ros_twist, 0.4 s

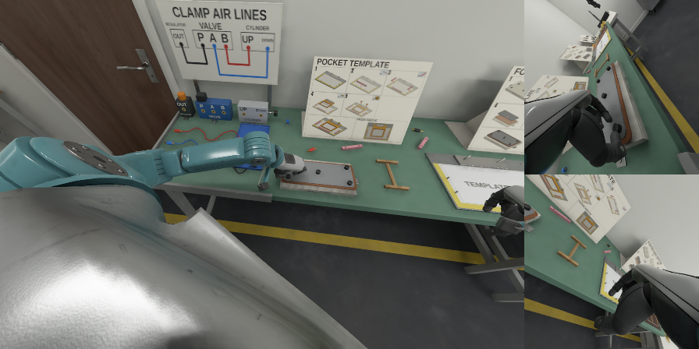R 556 -269 154, 12 -19 -97, 98 18 9, 29, tips 15 16 125, 16 77 126, 6 44 74. L 456 196 34, 20 16 -97, -76 65 -5, 12, tips 17 -28 106, 17 -66 108, 6 -44 69. Base. Head 38 54. Camera 115 45 535, 46 36 -81, 62 -78 0

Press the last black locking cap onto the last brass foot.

right_twist: {linear: {x: 0.000, y: 0.000, z: 0.000}, angular: {x: 0.00, y: 0.00, z: 0.00}}
right_gripper: {position: 0.029}
right_thumb: {thumb_x: 0.000, thumb_y: 0.000, thumb_z: 0.000}
right_index: {index_x: 0.000, index_y: 0.000, index_z: 0.000}
right_middle: {middle_x: 0.000, middle_y: 0.000, middle_z: 0.000}
left_twist: {linear: {x: 0.008, y: 0.072, z: 0.102}, angular: {x: 0.00, y: 0.00, z: 0.00}}
left_gripper: {position: 0.028}
left_thumb: {thumb_x: -0.005, thumb_y: 0.028, thumb_z: 0.001}
left_index: {index_x: -0.003, index_y: -0.027, index_z: -0.002}
left_middle: {middle_x: 0.000, middle_y: 0.000, middle_z: 0.005}
cmd_vel: {linear: {x: 0.000, y: 0.000}, angular: {z: 0.000}}
head: {pan: 0.00, tilt: 0.00}
